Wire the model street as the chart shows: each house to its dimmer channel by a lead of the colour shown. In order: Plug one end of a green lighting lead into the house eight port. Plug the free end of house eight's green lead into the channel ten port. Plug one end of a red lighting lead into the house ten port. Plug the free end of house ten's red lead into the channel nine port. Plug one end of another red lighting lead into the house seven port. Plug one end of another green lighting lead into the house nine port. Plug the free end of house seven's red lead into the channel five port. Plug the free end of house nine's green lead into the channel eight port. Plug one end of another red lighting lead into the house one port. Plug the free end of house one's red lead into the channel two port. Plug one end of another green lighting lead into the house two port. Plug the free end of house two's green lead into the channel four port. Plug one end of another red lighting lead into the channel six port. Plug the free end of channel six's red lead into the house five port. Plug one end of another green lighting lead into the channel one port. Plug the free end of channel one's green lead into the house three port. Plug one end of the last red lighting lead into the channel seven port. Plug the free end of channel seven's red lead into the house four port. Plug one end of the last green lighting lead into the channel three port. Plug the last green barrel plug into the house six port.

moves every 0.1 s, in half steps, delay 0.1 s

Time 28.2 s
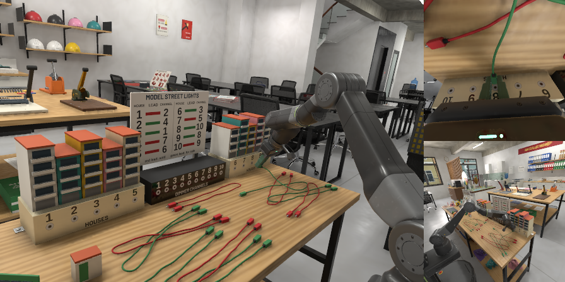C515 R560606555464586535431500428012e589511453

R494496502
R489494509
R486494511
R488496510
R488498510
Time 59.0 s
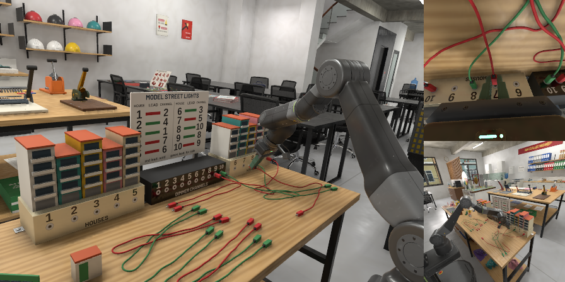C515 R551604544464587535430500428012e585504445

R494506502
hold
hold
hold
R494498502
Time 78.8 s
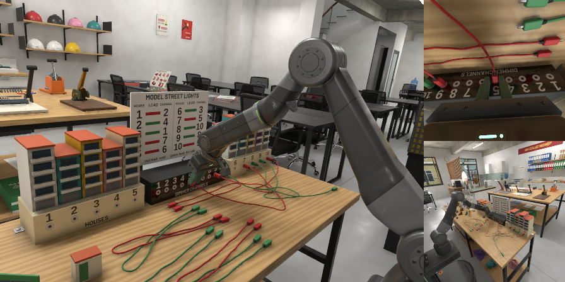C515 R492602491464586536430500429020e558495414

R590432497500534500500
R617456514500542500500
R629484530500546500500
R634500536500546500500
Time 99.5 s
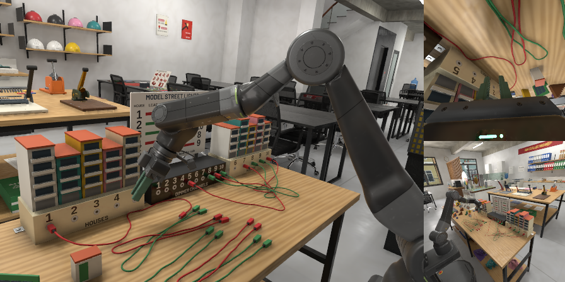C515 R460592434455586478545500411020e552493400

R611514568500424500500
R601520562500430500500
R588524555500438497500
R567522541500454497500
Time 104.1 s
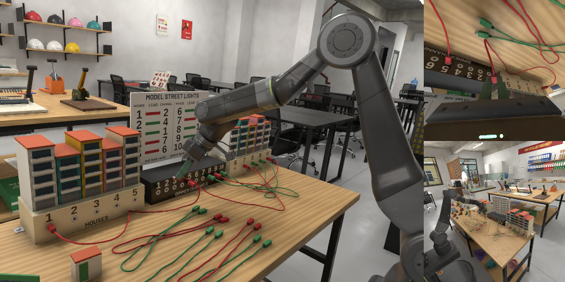C515 R481589463453587516467500406012e563486400

R487562526501566502500
R488558520501552502500
R487546518
R488530514500508500500
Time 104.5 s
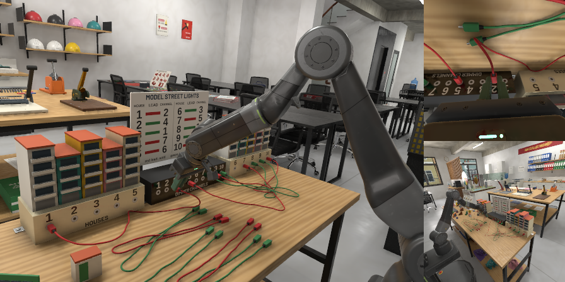C515 R478601468464586535432500427012e553493402

R495516509
hold
hold
hold
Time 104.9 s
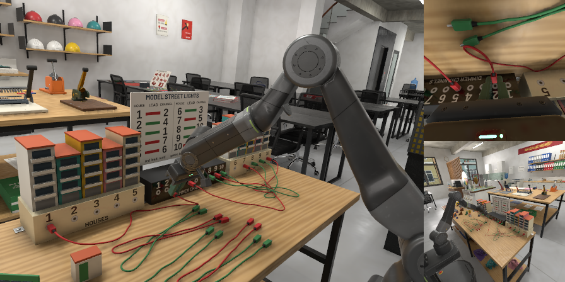C515 R476604469464586535431500428012e551495403

hold
R497500505501500502500
R492498512501502502500
R488498514
R489498512
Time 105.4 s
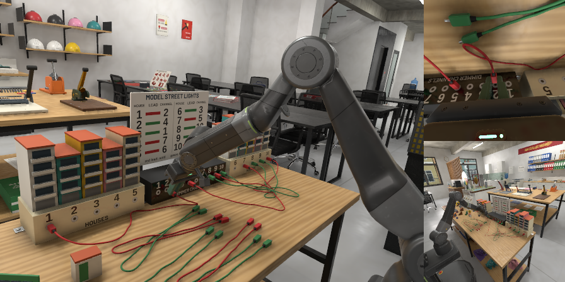C515 R475604471464586536430500428012e551495404

R489498512
R489500512
R486500514501500502500
R484500518
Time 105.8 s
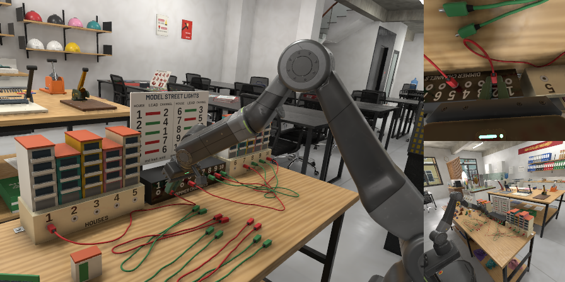C515 R473604473465587535430500428012e549498405

R485500517
R487500513
R486500514
hold
hold
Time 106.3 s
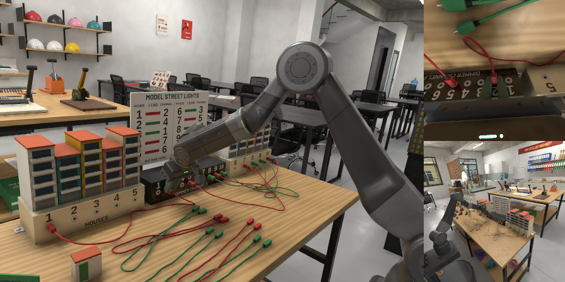C515 R472604474465587535430500428012e548498406

R495500507
R503500500504500505510
R506500498503500503508
hold
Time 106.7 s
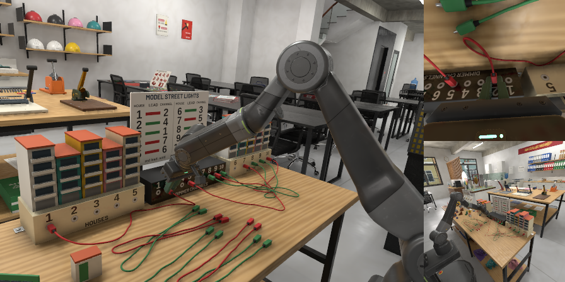C515 R472604474464586536430500428012e549497405

R504500499
hold
hold
R503494497
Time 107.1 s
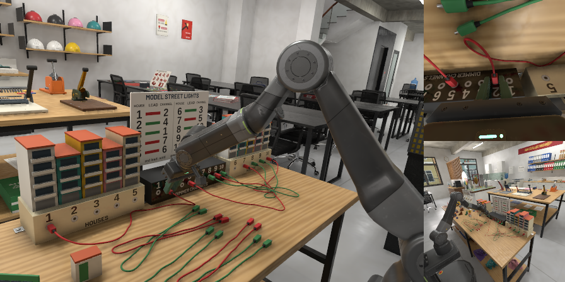C515 R473605474464586536430500428020e549497405

R510474490
R517452483500506500500
R525448483500530500500
R532462485500554500500
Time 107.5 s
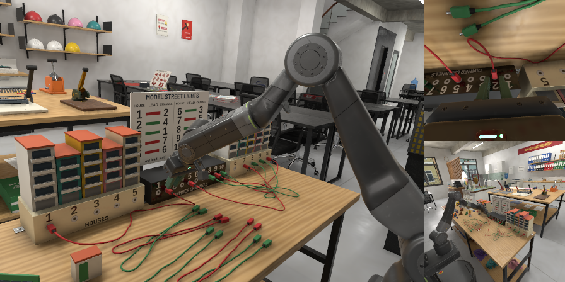C515 R475598471465586537427500431020e552494403

R534474485500568500500
R537480483500572500500
R542490482500572500500
R545498479500572500500
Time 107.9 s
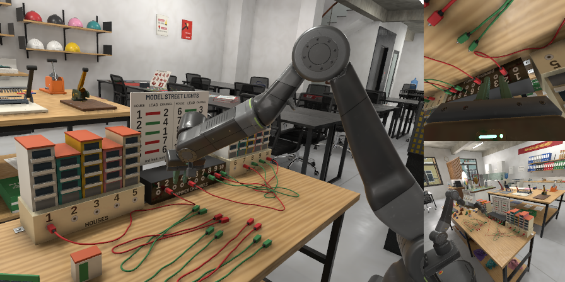C515 R482593468487586549403500474020e553491397

R544506478500572500500
R542510476500572500500
R544514478500572500500
R542516476498570501500
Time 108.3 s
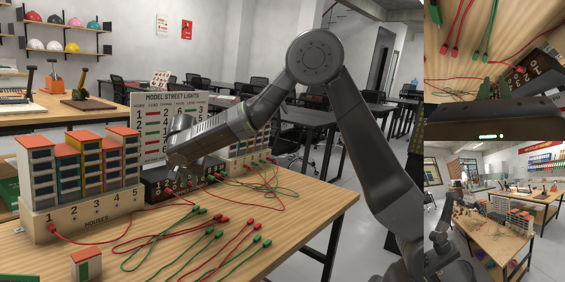C515 R491595463514586549403500526020e549493395

R538514477498566501500
R535512477500560500500
R527508483500544500500
R517504489500526500500
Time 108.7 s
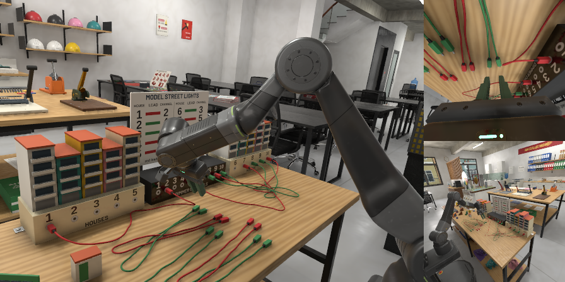C515 R499598458534586537427500569020e545497396

R509502495500514500500
hold
hold
R503498500
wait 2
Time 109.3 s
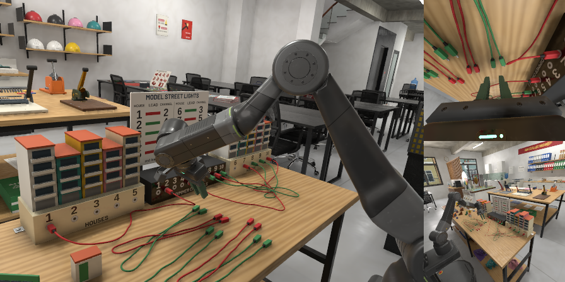C515 R500598457537586535432500573020e544498397

hold
hold
hold
R503498500
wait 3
R515510509500500500497
R525524518500500500497
R532534523
R528540522498498501500
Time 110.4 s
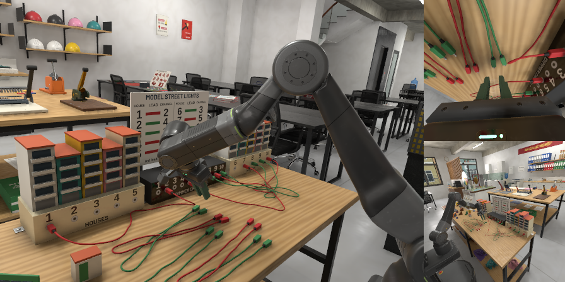C515 R503602460537586535431500573020e544499399

R520548515
R508550504
R491536489
R478516476
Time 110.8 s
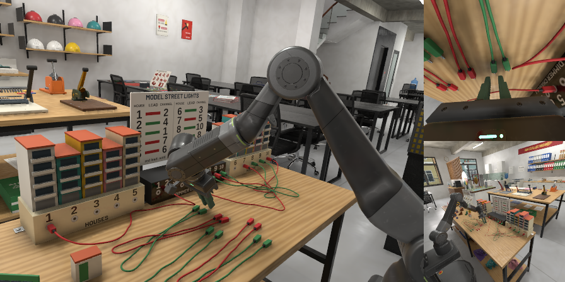C515 R506612462536587534431501572017e542502401

R477506475
R483500483
R494498492
hold
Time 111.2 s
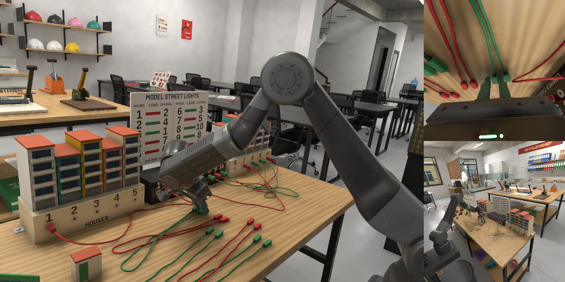C515 R502613458536587534431500572017e539504399

hold
R502498499500498500483
hold
hold
hold
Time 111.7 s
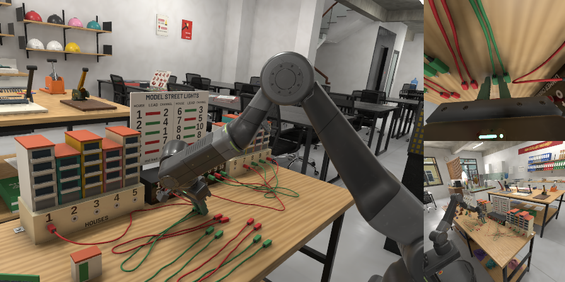C515 R502613458536587535430500572013e539504399

hold
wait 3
R501470502
R496440498500492500500
R477414485501472502500
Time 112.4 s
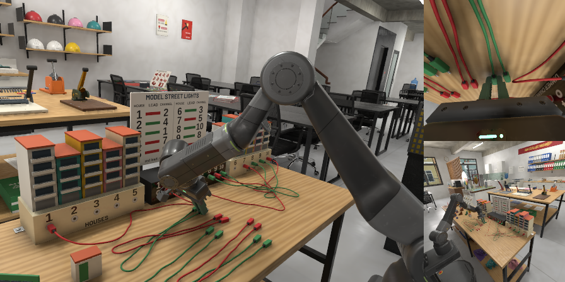C515 R501609458536587535430500571012e542501398

R455408469500450500500
R425430448500440500500
R401466431500436500500
R389490422500436500500
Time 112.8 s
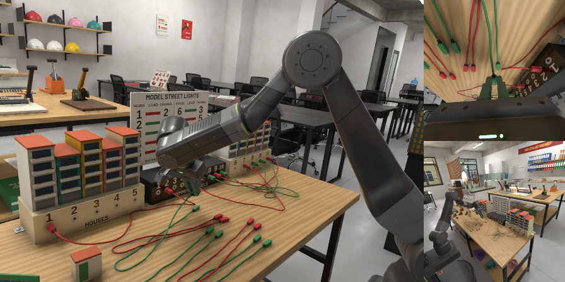C515 R492594452524587544412500547012e547494391

R388496421501436502500
R386498419501436502500
R387500416500436500500
R388500415498434501500
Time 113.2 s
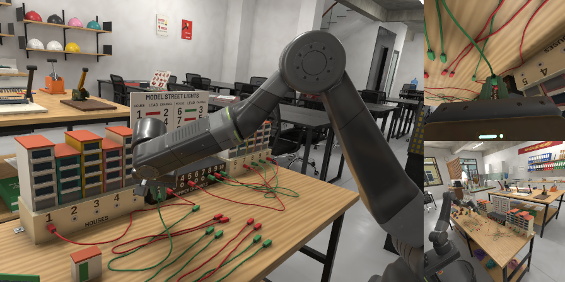C515 R468593435501586551400500501012e542496381

R390500417500434503500
R386504419500436503500
R388512428498438501500
R405534461498444501500
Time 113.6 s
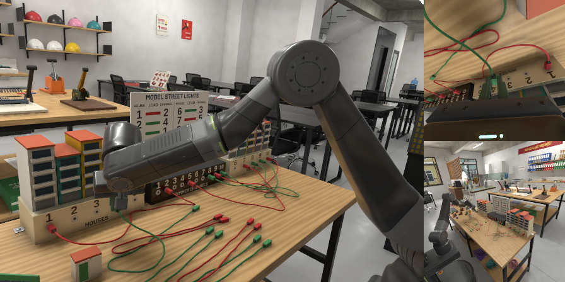C515 R440594415475586544413500450012e534504372

R425554496500456503500
R451552516500474503500
R475534520
R491514515
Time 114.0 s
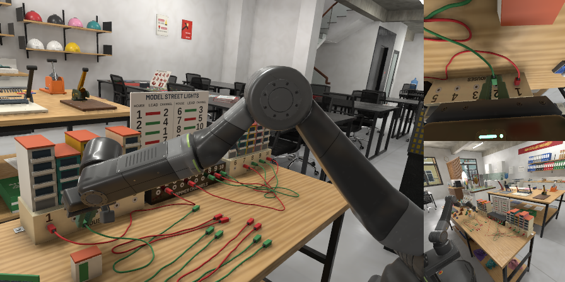C515 R426603413464586536430500429012e528511374

R498506507
hold
hold
R501498502
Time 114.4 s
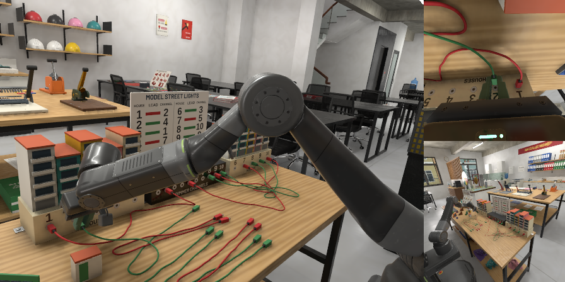C515 R424605415463586536430500429012e526514375

hold
R501498502
R498496507
R492494512500498500500
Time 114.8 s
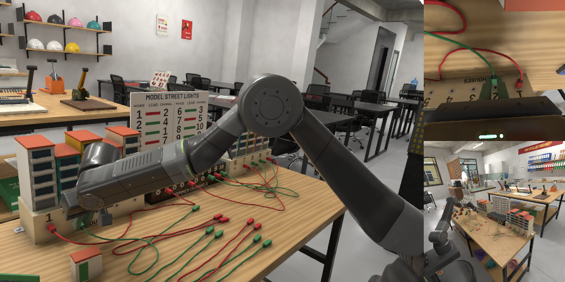C515 R424605415463586536430500429012e526514375

R490496513
R490498513
R492498512
R490498513
